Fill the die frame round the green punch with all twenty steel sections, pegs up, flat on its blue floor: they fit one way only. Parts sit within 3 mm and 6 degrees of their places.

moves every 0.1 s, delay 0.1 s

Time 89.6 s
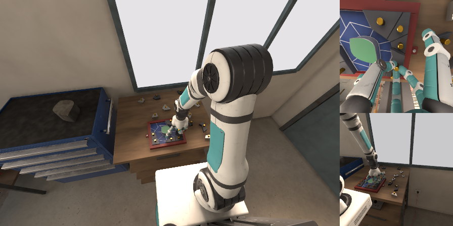C552 R518688362498600500577502436006t500489647i589471645m506510646r493509647l411471645e535540306

R502502499
R503503499
R503504499
R502504499
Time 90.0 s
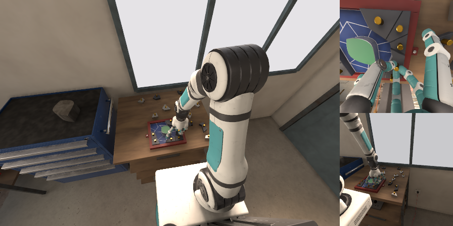C552 R518690362498600500577502436006t500489647i589471645m506510646r493509647l411471645e534541308

R501502499
R501500499
hold
hold
Rt500516490m490487490r511487490
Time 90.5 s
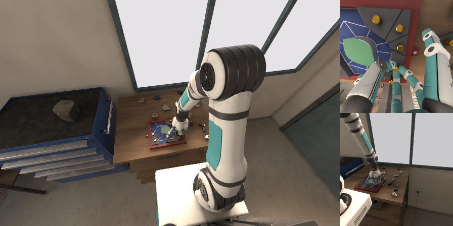C552 R518691362498600500577502436006t500489647i589471645m507510646r494509647l411471645e534542310

hold
hold
R501499499
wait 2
R501500499t500510494m494492494r506492494
Rt500502499m499499499r501499499
Rt500499500m500501500r500501500
Rm500501500r500501500
Rt500499500r500501500
Rm501501500r499501500
Rt500497499m502503499r498503499
Rt500496499
Rt500497500i502499499m501502500l498500499
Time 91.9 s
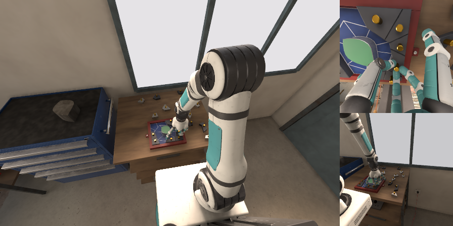C552 R518691362498600500577502436013t500486647i589471645m509513646r492512647l411471645e534542310

Rt500499500i512496493m500500501l488496493
Ri516495490l485495491
Ri515495490m500499500l485495490
R501497499i512496491l488496491
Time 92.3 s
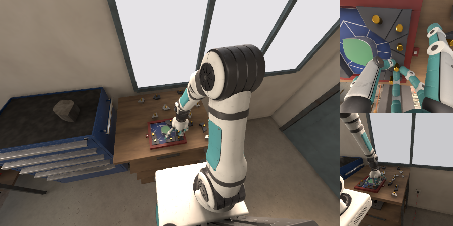C552 R518691362498600500577502436017t500484646i601467638m509513647r491513646l399467639e534542310

R502491499i509497493l491497493
R504485501500499500500l494498495
R509480505500495500500
R516481513500488500500i501500499
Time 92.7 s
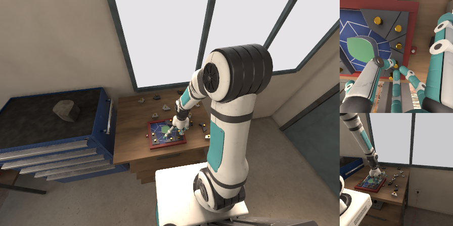C552 R519687362498600500578502437016t500484646i612464630m509513646r491513646l388464630e535540307

R525488522500481499500l498499498
R534495528500475499500
R538498532500472499500i502499498
R537499532500473499500l499500499
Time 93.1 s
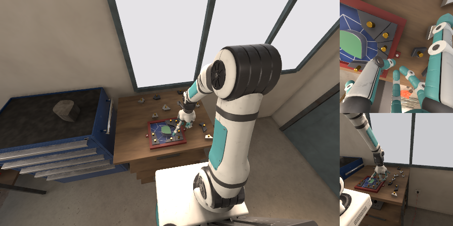C552 R531683372498600500593501464016t500484646i611464631m509513646r491513646l388463630e539540308

R530501525500478498500i502499498
R521503516501484499500
R511505508501491499500
R504505502l498499498
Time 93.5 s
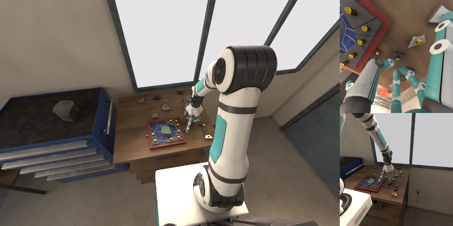C552 R542684382500600500600500493016t500484646i613463629m509513646r491513646l389464631e543544315

hold
hold
R501499500
hold
R501502499t500498500m501502500r499501500
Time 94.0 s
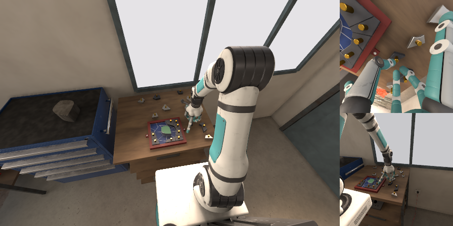C552 R543685383501600500600499494016t500484646i613463629m509513646r491513646l387463629e544545316

R500508499500499500500
R500514500
R501517500500499501500
R501515499
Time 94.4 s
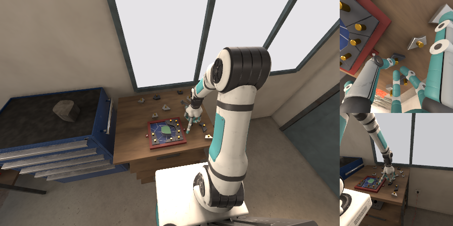C552 R542689383501600500600499495019t500482646i613463629m510514646r490514646l387463629e543546319

R501510499
R500505499
R500502499
hold
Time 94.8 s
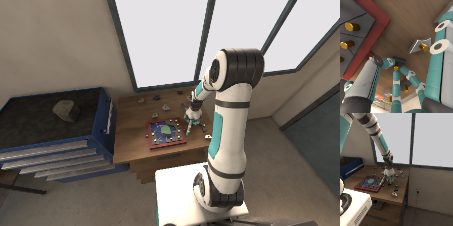C552 R542694383500600500600500495020t500482646i613463629m510515646r490514646l387463629e544549322

hold
Rt500501500m500499500r500499500
Rt500504500m498496500r502497500
Rt500505500r503496500
Rt500505500m497496500r503496500
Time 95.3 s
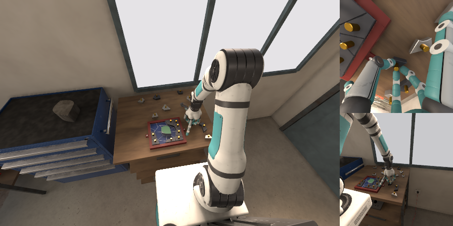C552 R542694383500600500600500495016t500484647i613463629m510513647r490513647l387463629e544549323

Rt500505500m497496500r503496500
Rt500505500m497496500r503496500
Rt500501499m499499499r501499499
Rt500505497i499500501m497496497r503496497l501501501
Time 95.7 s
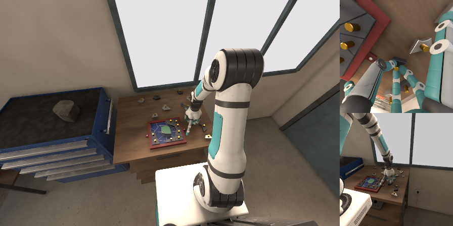C552 R542694383500600500600500495009t500488648i613463629m508510648r493510648l387463629e544549323

Rt500511493i496501504m494492494r506492494l504502504
Rt500515491i493502506m492489492r508489492l507502506
R501499499i493502506
Ri494502505l506502505
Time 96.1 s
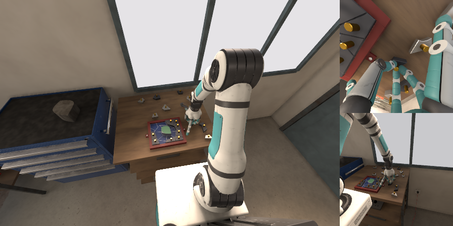C552 R542694383500600500600500495007t500489646i608465633m507509646r493509646l392465633e544549323

Ri494502505l506502505
R501492499i494502505l506502505
R500484499l506502504
R496475498500498500500l503501502
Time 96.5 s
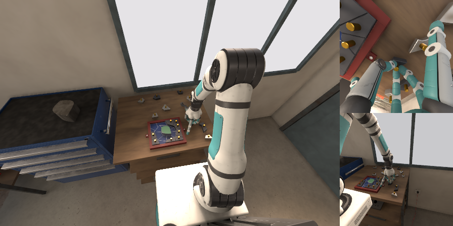C552 R542692382500600500600500495007t500489646i601467639m507509646r493509646l398467639e544548322

R489469497500495500500
R476470495500488500500l503501502
R463477491500482500500
R451487488500477500500
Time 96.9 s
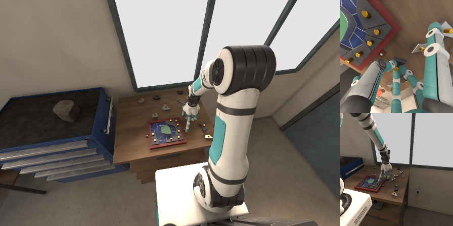C552 R535680381500600500600500508007t500489646i600467640m507509646r493509646l402468641e541543313

R443495486500473500500
R439499485499471500500
R438499485499470501500
R439499486500470501500
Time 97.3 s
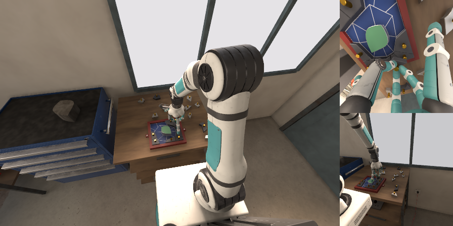C552 R510678375501600500588499547007t500489646i600467640m507509646r493509646l404469642e533542309

R440499486500470501500
R442500486500472501500
R447501487499474501500
R459505490499480501500
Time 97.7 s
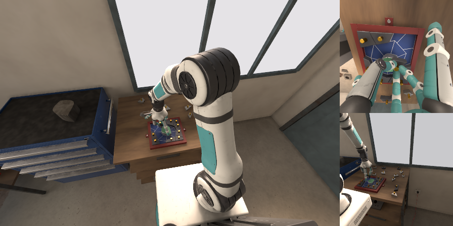C552 R484679369501600500560499580007t500489646i600467640m507509646r493509646l404469642e523543308

R472511494500486501500
R486513496500493501500
R495511498500497501500
R501506499
